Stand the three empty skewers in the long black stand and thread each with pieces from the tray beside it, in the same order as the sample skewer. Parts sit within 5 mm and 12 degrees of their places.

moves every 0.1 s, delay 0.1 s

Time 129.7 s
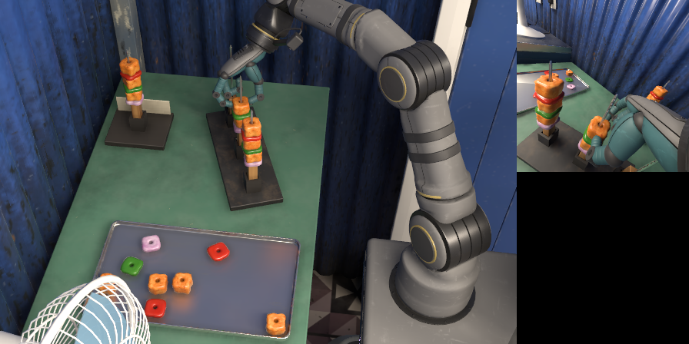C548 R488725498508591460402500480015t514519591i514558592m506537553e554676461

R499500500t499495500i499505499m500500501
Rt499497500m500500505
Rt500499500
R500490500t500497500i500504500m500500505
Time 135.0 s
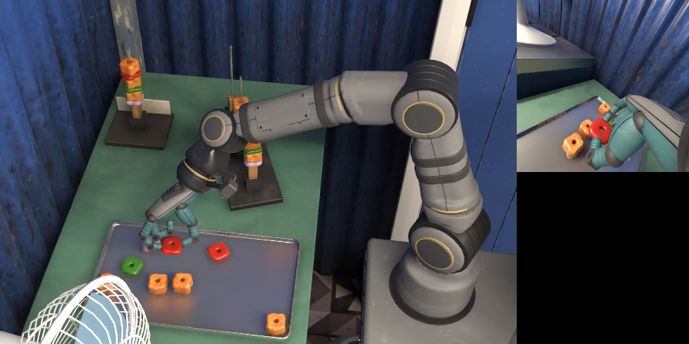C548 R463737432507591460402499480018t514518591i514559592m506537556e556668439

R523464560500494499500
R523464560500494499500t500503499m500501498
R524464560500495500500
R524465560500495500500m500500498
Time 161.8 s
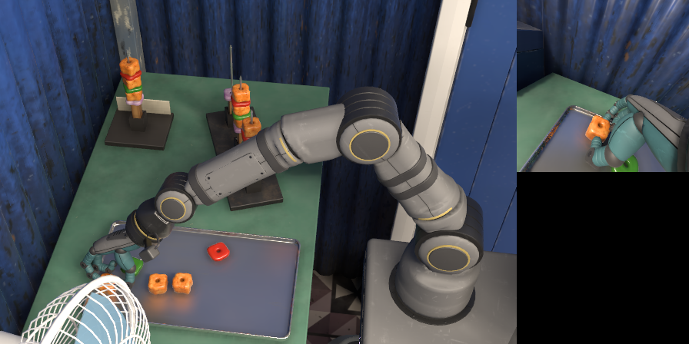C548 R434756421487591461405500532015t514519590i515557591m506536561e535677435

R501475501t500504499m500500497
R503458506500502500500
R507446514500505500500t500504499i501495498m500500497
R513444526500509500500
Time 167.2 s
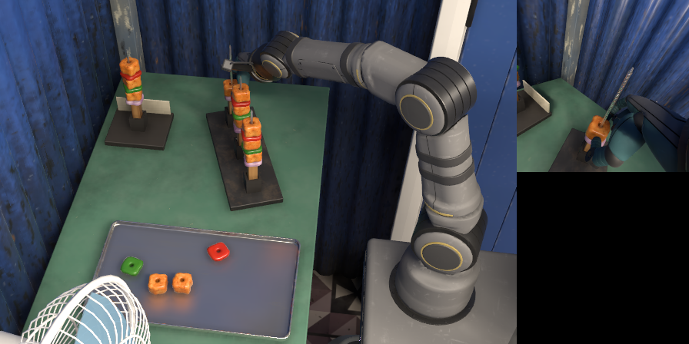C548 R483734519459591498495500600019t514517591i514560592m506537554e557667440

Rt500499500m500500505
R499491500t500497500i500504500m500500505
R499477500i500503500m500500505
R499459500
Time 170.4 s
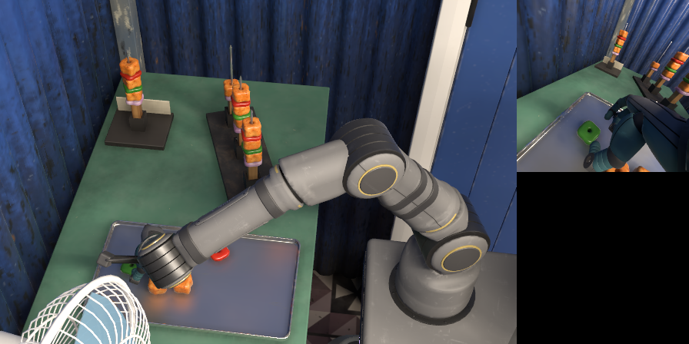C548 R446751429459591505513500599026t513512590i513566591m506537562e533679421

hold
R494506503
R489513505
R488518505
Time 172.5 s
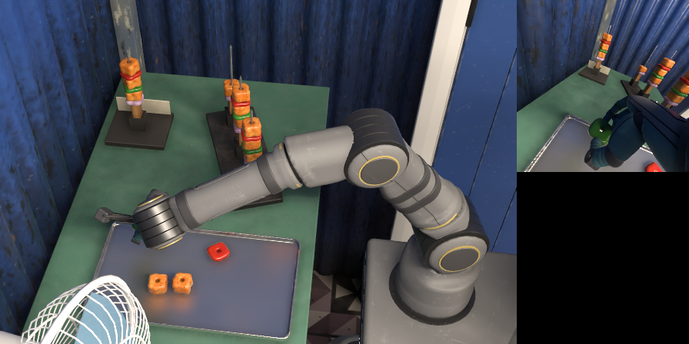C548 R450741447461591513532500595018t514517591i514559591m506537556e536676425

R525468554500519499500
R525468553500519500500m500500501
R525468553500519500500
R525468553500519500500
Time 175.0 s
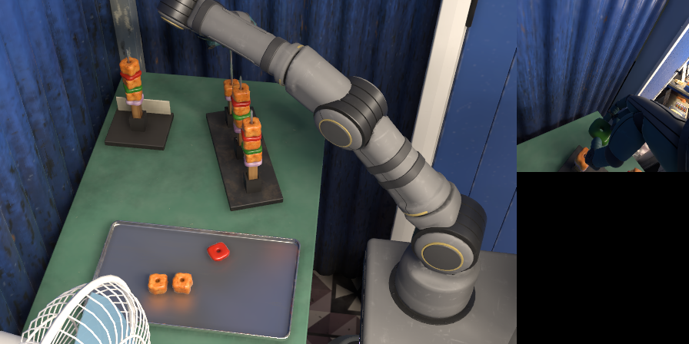C548 R483706519485591538593500537018t514517590i514559592m506537557e531684449

R500515500
R500522500e505495499
R500529500
R500539500
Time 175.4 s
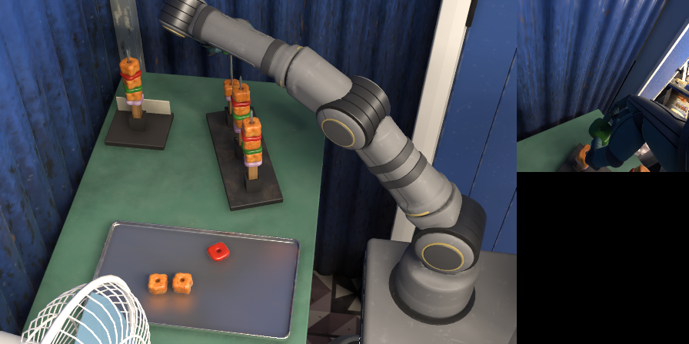C548 R483712519485591538593500537018t514517590i514559592m506537557e532682448

R500545500
R500544500
R500537500t500501500
R500524500t500501500i500499500
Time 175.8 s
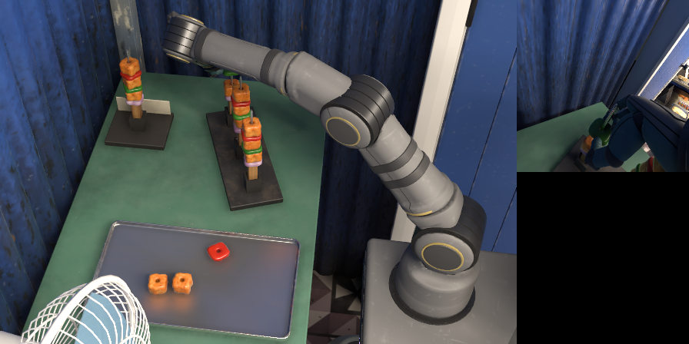C548 R483724519485591538593500537018t513517590i514559592m506537557e533682447

R500514500t500499500i500501500
Rt500498500i500501500
Rt500497500i500502500
Ri500502500
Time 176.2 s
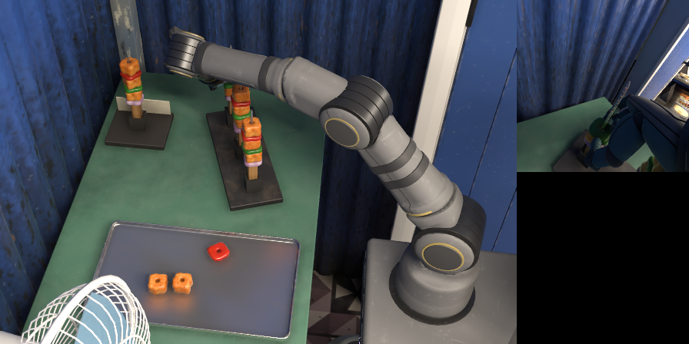C548 R483730519485591538593500537019t514516590i514560592m506537557e532682447

Rt499498500i499503500
Rt500499500i500503500m500500502
Ri500502500m500500504
R500491500m500500504
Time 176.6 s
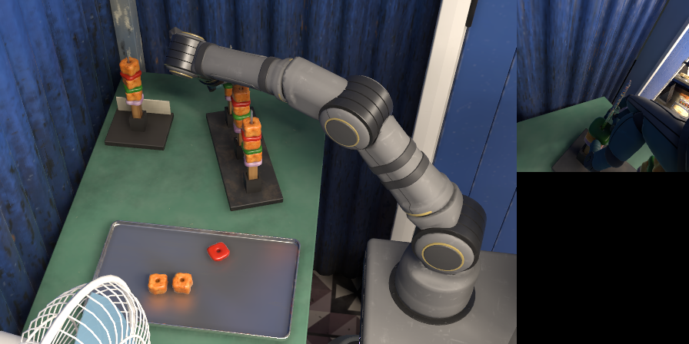C548 R483731519485591538593500537023t513514591i513563592m506537557e532682447

R500475500i500501500m500500503
R500457500
R500442500
R499438494500499500500m500500501
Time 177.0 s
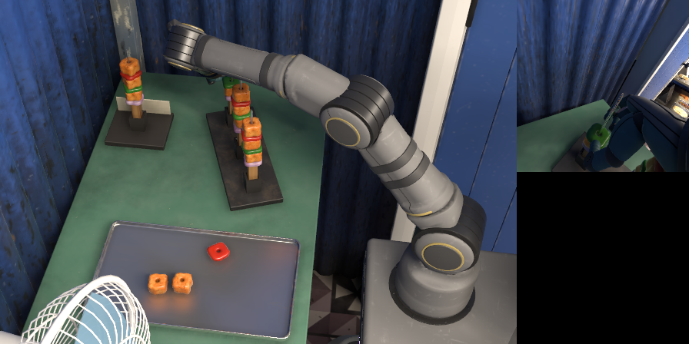C548 R483722519485591538593500537024t514514591i514565592m506536562e533682447

R498442482500497500500
R495458465500494500500
R493477449500491500500
R492495438500488499500
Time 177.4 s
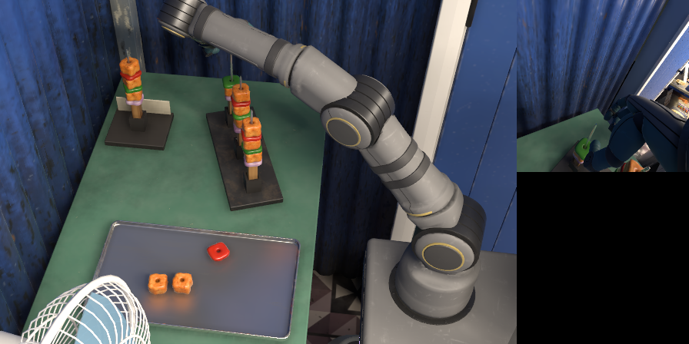C548 R482704512483591537591500541024t514514591i514565592m506536562e535679443

R491506433500487499500
R491513432500487500500
R491518433499487500500
R491521434499487500500
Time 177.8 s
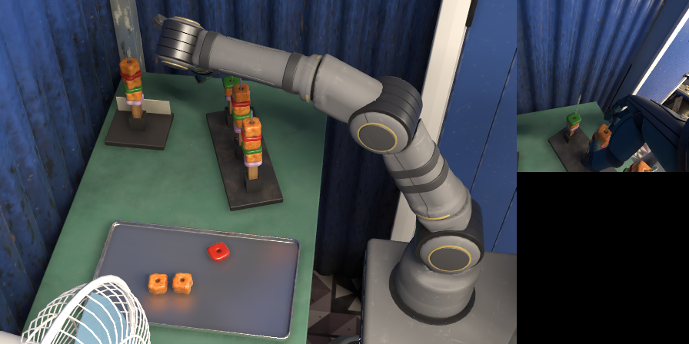C548 R479706490478591535584500554024t514514591i514565592m506536562e544672434

R491523434499487499500
R490523434499487500500
R491523435499487500500
R491523435500487500500
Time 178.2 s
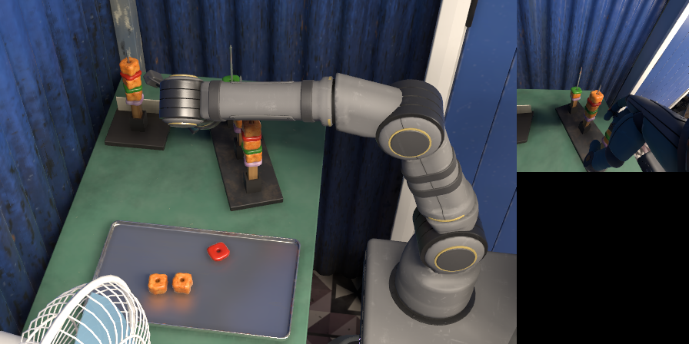C548 R476713468473591531575500566024t514514591i514565592m506536562e549669429

R491524435500487500500
R490524434500487500500
R491524435499487500500
R491526436499486499500
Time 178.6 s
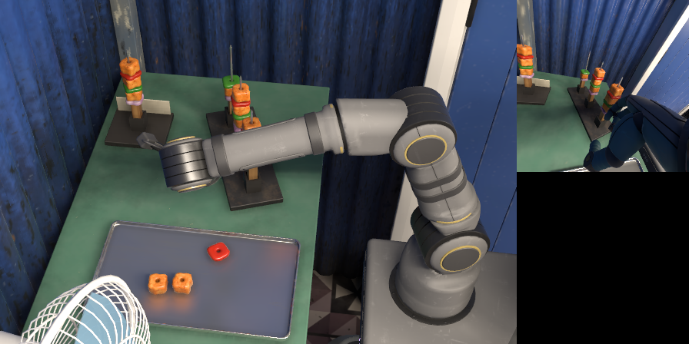C548 R473720449469591527566500575024t514514591i514565592m506536562e549669426

R491530438499486499500e489506489
R492537444499485500500
R493547454499485500500
R496552467499486500500
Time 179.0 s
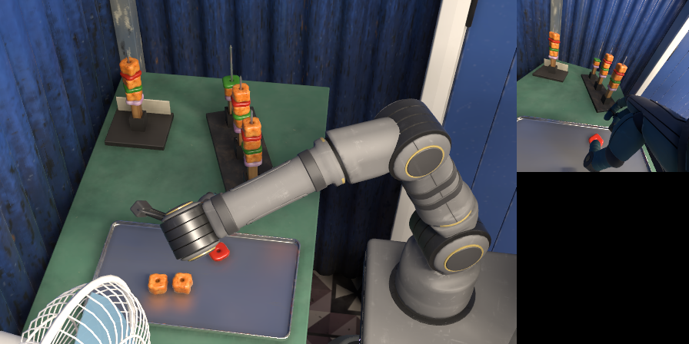C548 R471730428466591522553499585024t514514591i514565592m506536562e546671422

R498551481500488500500
R499538491500491500500
R500522497
R500509500
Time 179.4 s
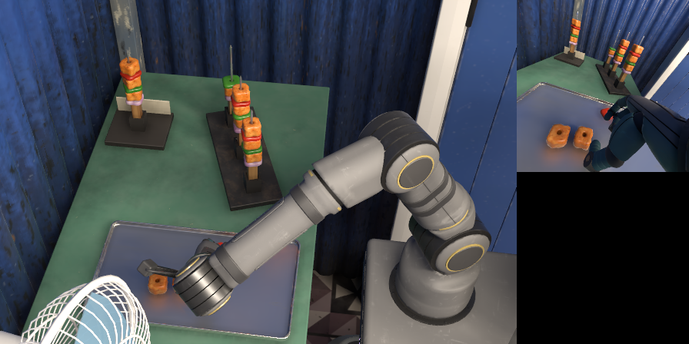C548 R469746419463591517540499592024t514514591i514565592m506536562e542673419

hold
hold
hold
hold
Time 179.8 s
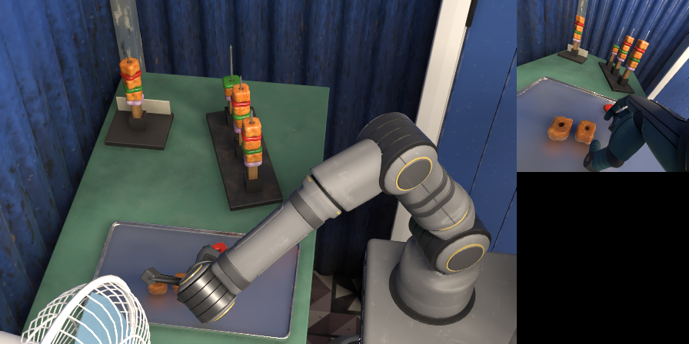C548 R470749419462591516538500592024t514514591i514565592m506536562e542674418

hold
R500499501
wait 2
R494506505
R489513508
R487518509
R491517506t500503500i500497500
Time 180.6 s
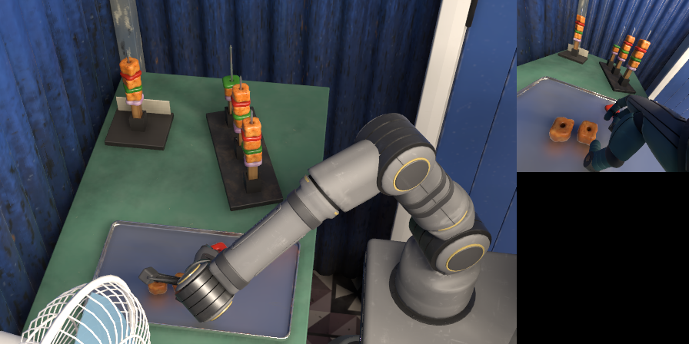C548 R468750420463591516538499592024t514514591i514565592m506536562e541674418

R495513503t500505500i500495500
R498508501i500495500
Ri500495500
R500501500i500495500
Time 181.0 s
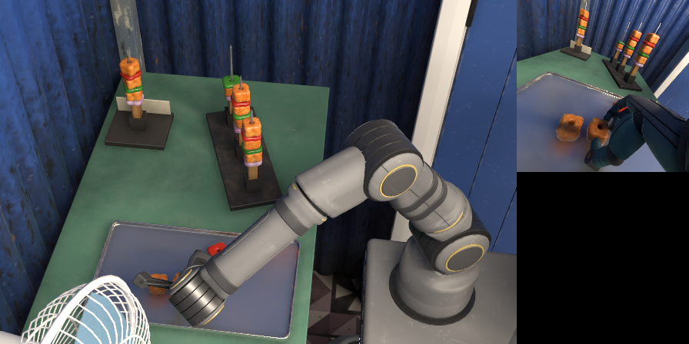C548 R466755421463591516538499592018t514518591i514561592m506536562e538676418

Ri501495500
Rt500499499i500499499
R500500501t500502499i500498498m500500498
Rt500504499i500497498m500500497
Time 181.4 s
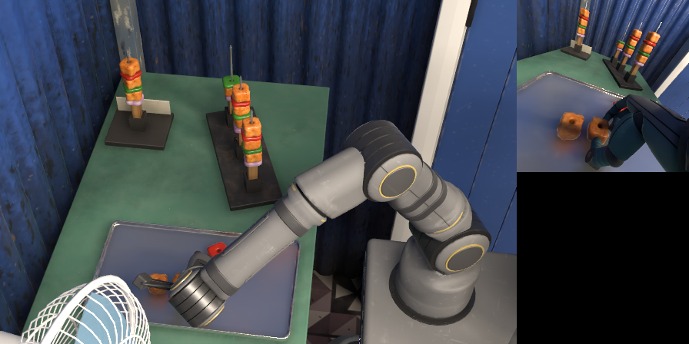C548 R466756421463591516538500592016t514518591i514557592m506536562e537676418

R500492503499499500500t501505499i501495499
R501478507m500500497
R503466518500498500500t500503499m500500497
R507461534500497500500t499501499i500497499
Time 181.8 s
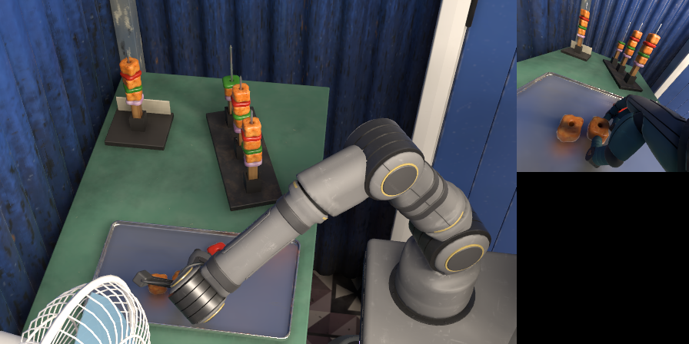C548 R466752422462591515537500593014t514520590i514557592m506537559e540674419

R509461548500495500500m500500498
R511464556500494500500
R512466559500493500500t500501500
R512468561500493500500
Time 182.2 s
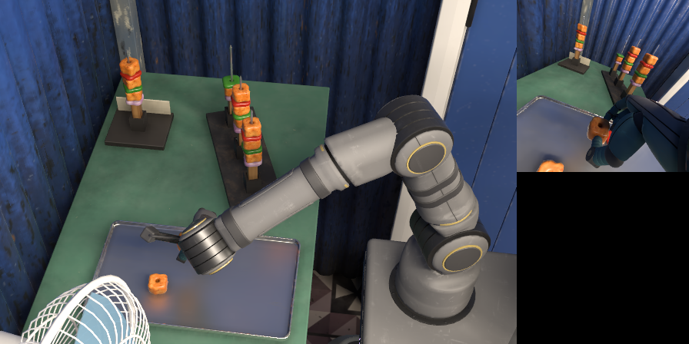C548 R468739437461591513532500595015t514520590i514557592m506537556e552668426

R512468561500493500500
R512468561500493500500
R511468561501493500500
R511468561501493500500
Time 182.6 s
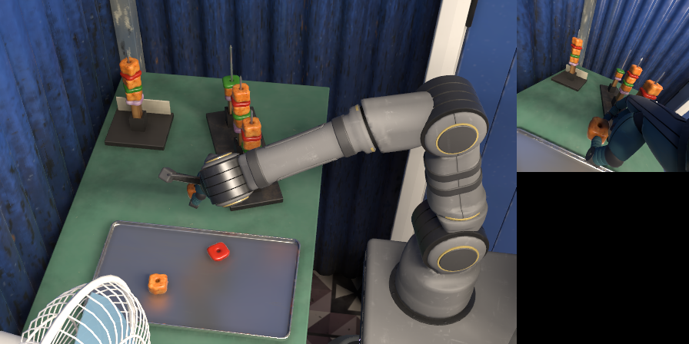C548 R472730454460591510525501597015t514519591i514557592m506537556e561666429

R511468561501493500500
R512468561500494500500
R512468561500494500500
R512468560500493500500
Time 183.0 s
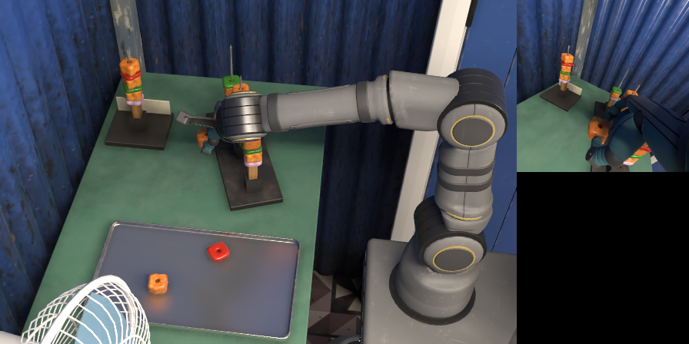C548 R476718477460591506516500599015t514519591i514557592m506537556e569665431

R511469560500493500500
R512470561501493500500
R512472562501493500500
R512475564501493500500
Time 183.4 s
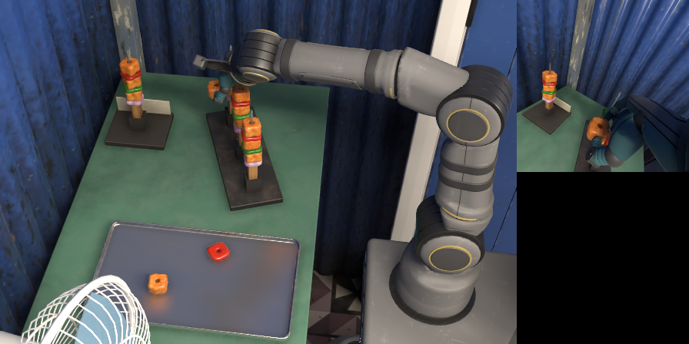C548 R479709494460592503509501600015t514519591i514557592m506537556e569665433

R511482560500493500500
R510490553501494500500
R507497539
R504500523501498500500m500500501
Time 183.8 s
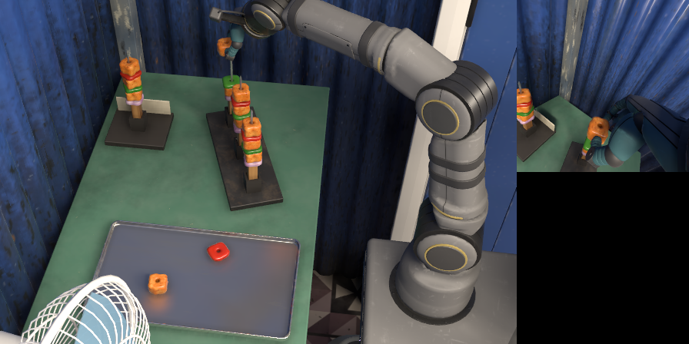C548 R483703514460592500502501600015t514519591i514557592m506537556e563666436

hold
hold
hold
R500500500
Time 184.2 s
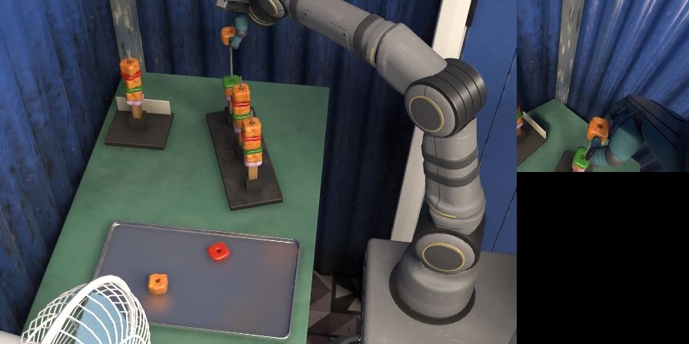C548 R484703520460592500500500600015t514519591i514557592m506537557e560667438

hold
hold
R500500499
hold
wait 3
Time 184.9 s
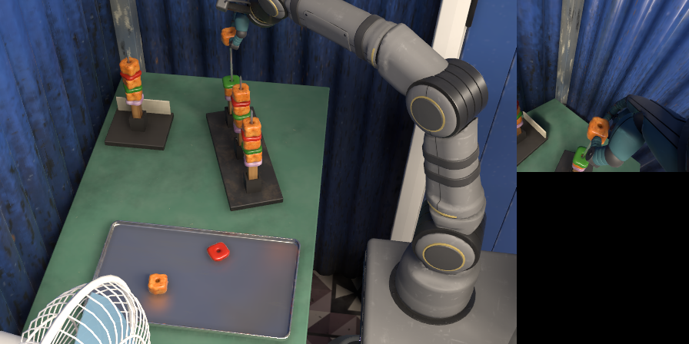C548 R484703519460592500500500600015t514519591i514557592m506537557e561667438

R500503500
R500506500
R500512500
R500519500
R500532501
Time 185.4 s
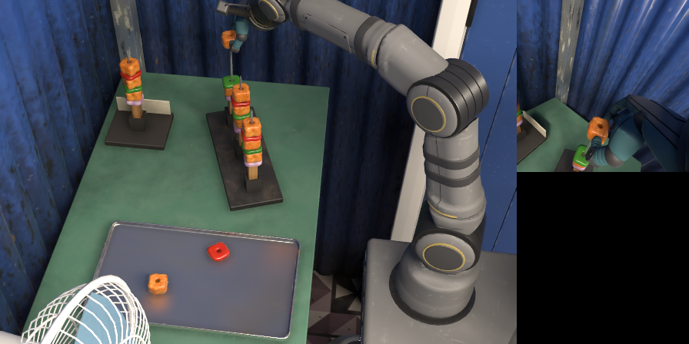C548 R484705519460592500500500600015t514519591i514557592m506537557e561666438

R500544500
R499549500
R499545500i500498500
R499532500t500501500i500499500
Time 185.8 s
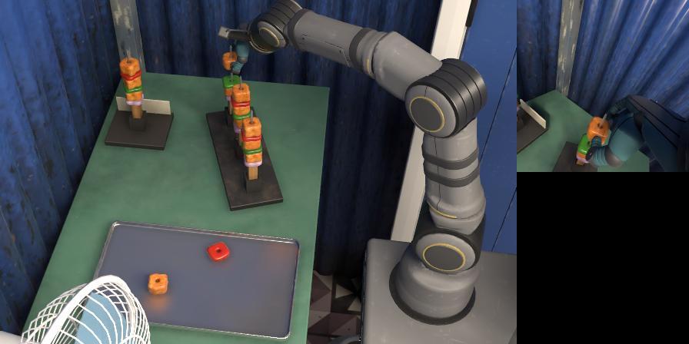C548 R484721519460592500500500600015t514519591i514557592m506537557e560667438

R500518500t500499500i500501500
R500507500t500498500
R500502500t500497500i500502500
Rt500497500i500502500
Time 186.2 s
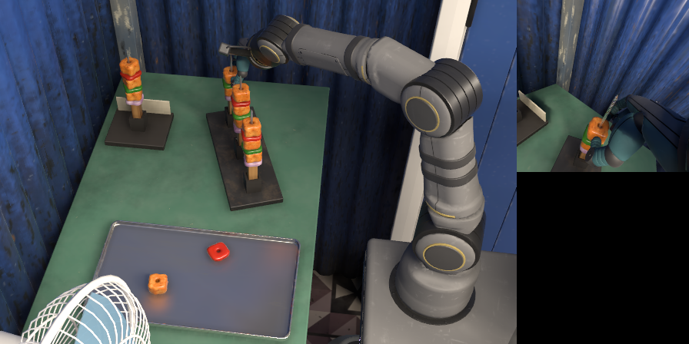C548 R484725519460592500500500600017t514518591i514558592m506537557e559667438

Rt499496500i499504500
Rt499499499i499504499m500500502
Rm500500504
R500491500t500497500i500505500m500500504
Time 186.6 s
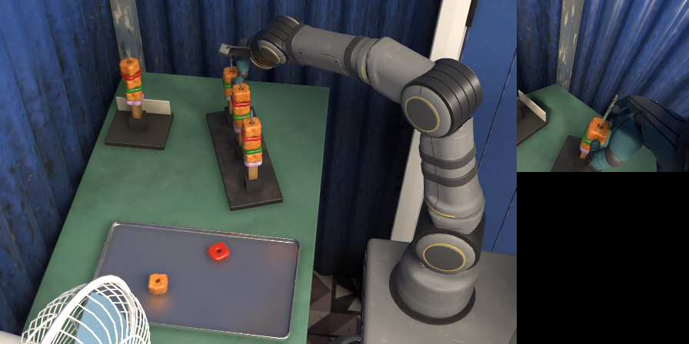C548 R484725519460592500500500600022t513515591i514563592m506536558e559667438

R500474500t500497500i500504500
R500455499m500500502
R500441497
R499443484500498500500
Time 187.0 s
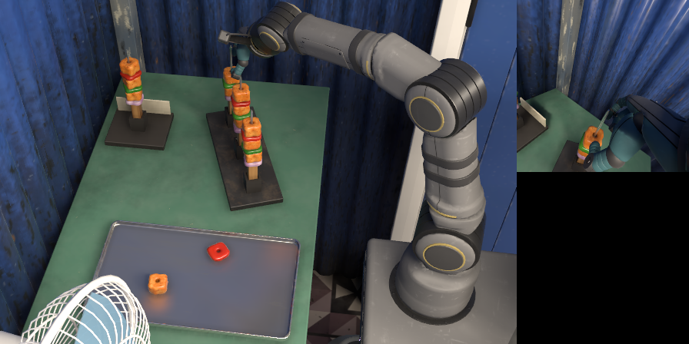C548 R484716519460592500500500600027t513512591i513567592m506536562e560667438

R499458464500496500500
R498478444500494500500
R498491433500493500500
R498498428499492500500
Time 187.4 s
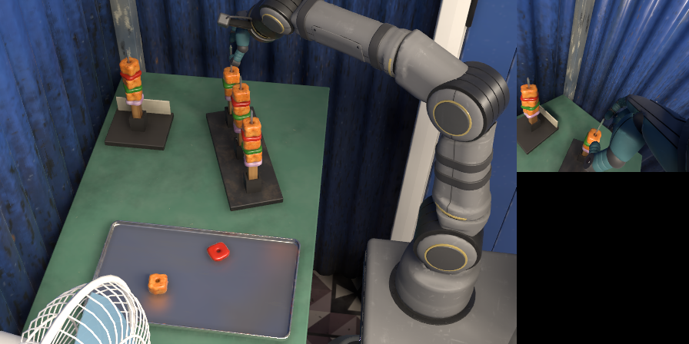C548 R484703507459591499496500600027t513512590i513567592m506536562e567665435

R497501427499492500500
R497507428499492499500
R497514429500492499500
R498524432500492499500
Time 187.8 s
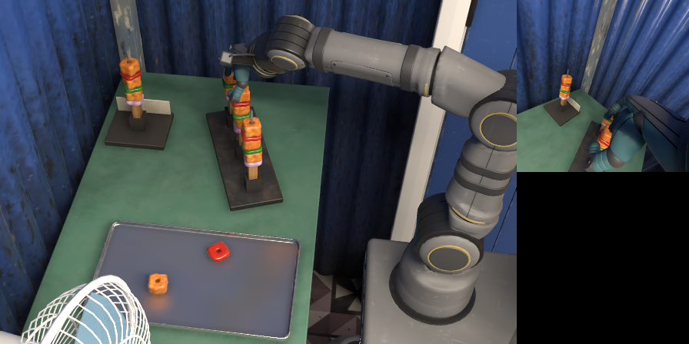C548 R483704480460591495486500599027t513512590i513567592m506536562e582666430

R498533436499492500500
R498541440499492500500
R498545444499492500500
R498549447499492500500
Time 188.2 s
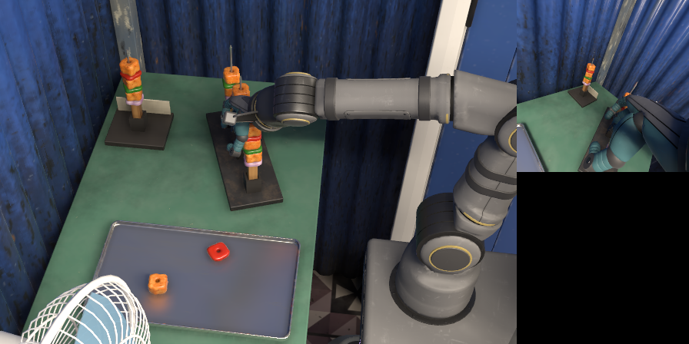C548 R483717459460591491477499597027t513512590i513567592m506536562e587667428

R498553451499492500500
R498558457499491499500
R499563465500491499500
R499562475499492500500
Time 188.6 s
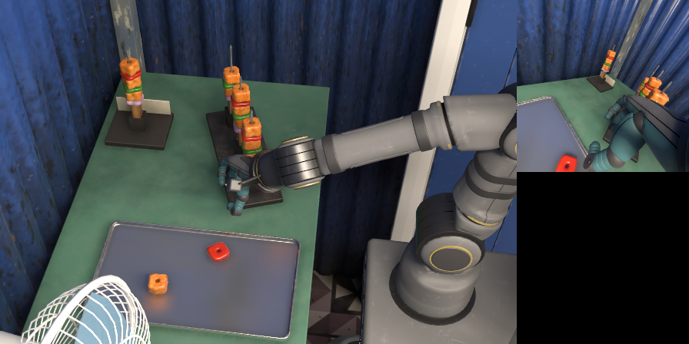C548 R482735444462591487468500595027t513512590i513567592m506536562e585666427

R499557485499493500500
R500542493499495500500
R500525497
hold
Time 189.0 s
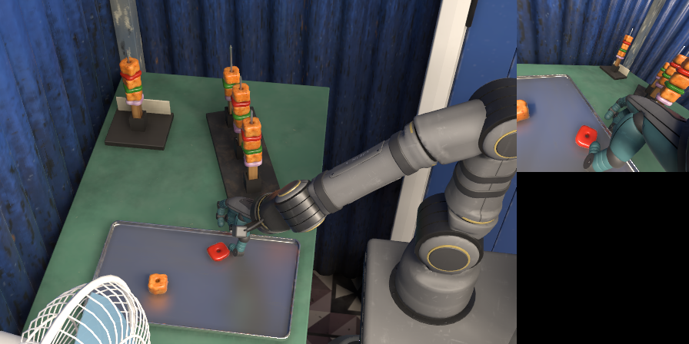C548 R482751440462591485462500592027t513512590i513567592m506536562e577665426

hold
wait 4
R499499502
hold
hold
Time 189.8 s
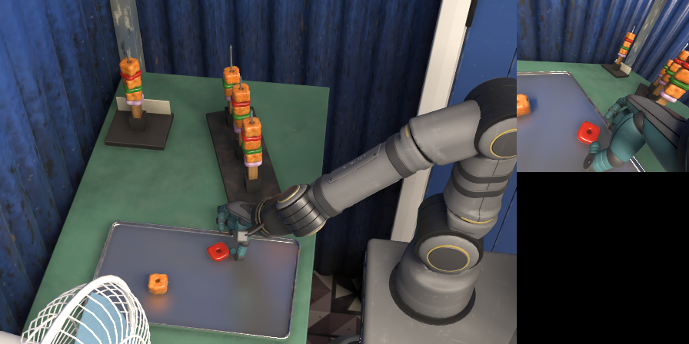C548 R482751439462591484462500592027t513512590i513567592m506536562e577665426

hold
hold
R494507498
R489514497
R488518496
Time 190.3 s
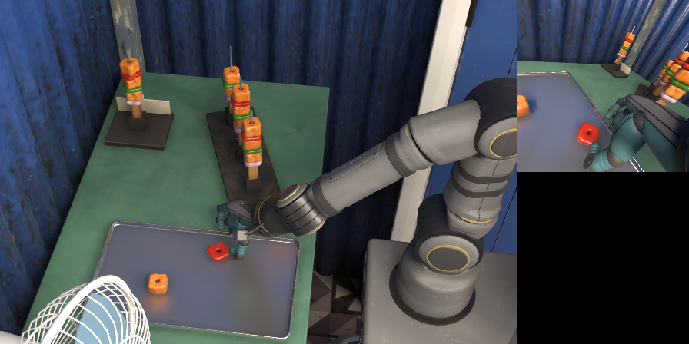C548 R482752440462591484461500592027t513512590i513567592m506536562e576665426

R491517498t500502500i500497500
R495513499t500505500i500495500
R498509500i500495500
Rt501503500i501495500
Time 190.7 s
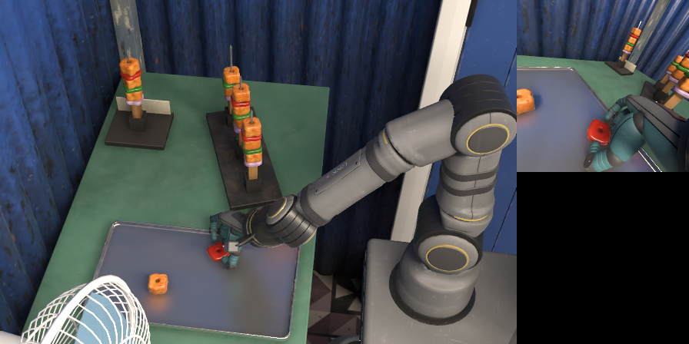C548 R479757438463591484462500592024t513514590i513564592m506536562e569665428

R500502500i501495500
Rt500501500i500495500
Rt499498500i499500500
Rt499501500i500498499m500500499
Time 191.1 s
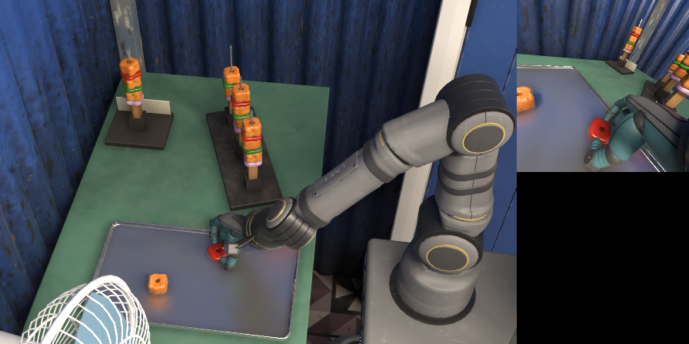C548 R479758438462591484462500592019t514516590i514559591m506536562e568665428

Rt500503500i501497499m500500497
R500493501t500503500
R499478502t500504500i501495499m500500497
R499459506m500500497
R500445512500501500500t500502500i500497500
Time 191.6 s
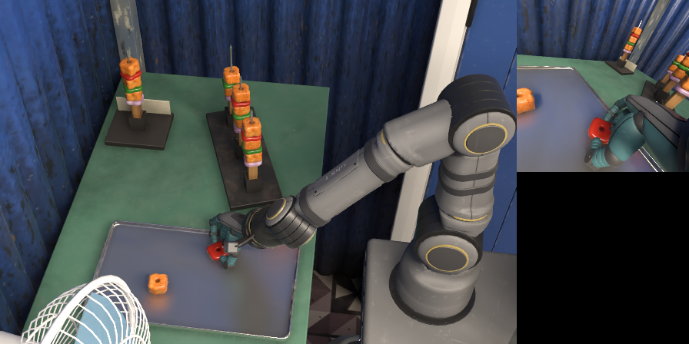C548 R479756439463591484462500592018t514517591i515559591m506536559e569665428

R502441522500502500500t500501499m500500498
R502442533500503500500
R503448543500504500500
R503454550500505500500
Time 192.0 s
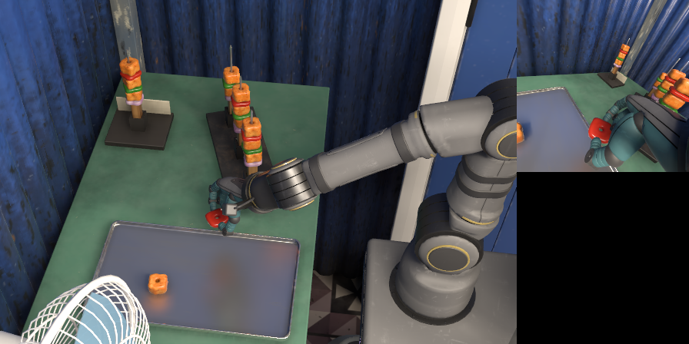C548 R479735446462591485464500593018t514517591i514559592m506537556e582666426

R503459555500506500500
R503462558500507500500
R503463559500507499500
R503463559500507499500
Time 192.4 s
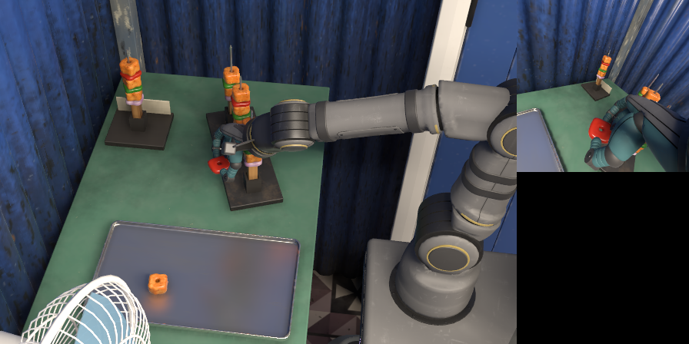C548 R480723462461591487469500595018t514517590i514559592m506537556e584666427

R503464560501506500500
R503467561501506500500
R504473563501506500500
R504479566500507500500t500502500
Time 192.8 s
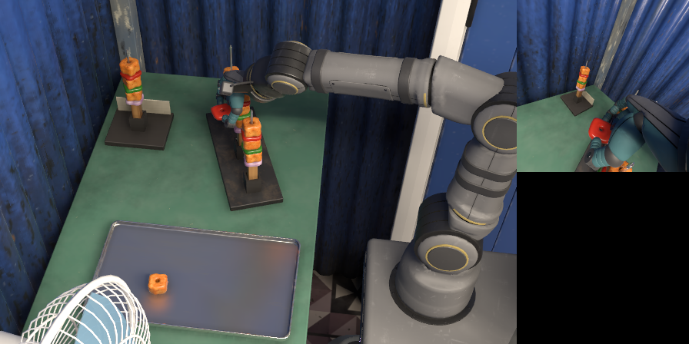C548 R481711481461591490476500597018t514517590i514559592m506537556e579665430

R504486567500507500500t500501500
R503491568501507501500t500502499
R503496564501506500500i501496499
R503499556501505501500t500503499i501495498m500501499
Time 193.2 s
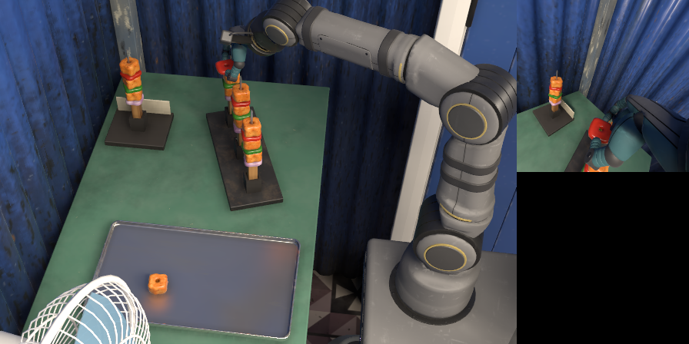C548 R482705503460591492484501599018t514517591i514559592m506537556e569665434

R502501541501504500500m500501498
R501501523t500503499
Rm500500498
Rt500501499i500497499
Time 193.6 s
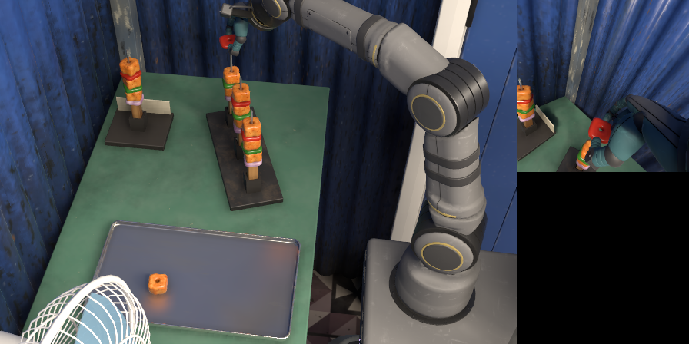C548 R483705519460592495488500599018t514518591i515559591m506538555e561667439

Rm500500501
Rm500500502
Rm500500503
hold
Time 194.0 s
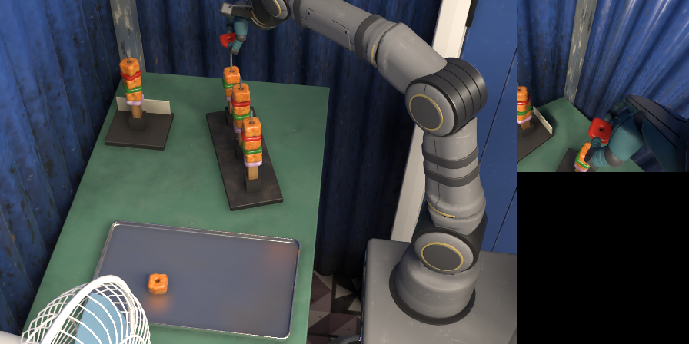C548 R482705519460591496489500599018t514518591i514559591m506537555e561667439

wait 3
R500503500
R500507501
R500511501
R500516501
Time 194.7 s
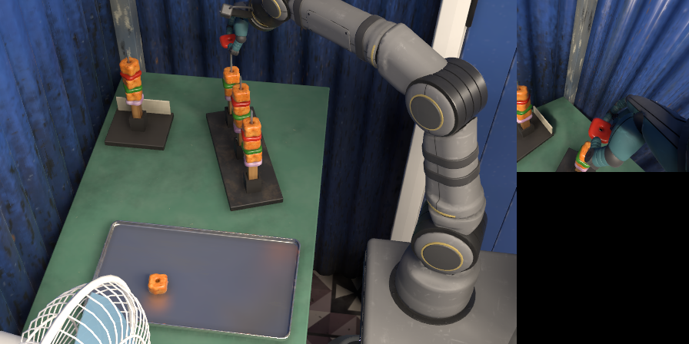C548 R483706519460591496489500599018t514518591i514559591m506537557e561667438

R500523500
R500531500
R500534500
R500533500i500498500
